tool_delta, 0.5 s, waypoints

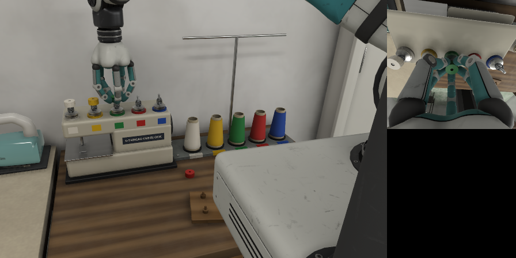R -207 298 807, 0 100 0, 86 0 -51, 21, tips 0 -18 146, 18 -6 147, 11 15 147, -11 14 147, -17 -5 147. Base. Camera 524, 1 44 90, 100 -2 0

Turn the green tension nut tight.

R500500500500500513504t500498500i501500500m501502500r498501500l498500500 B500500500
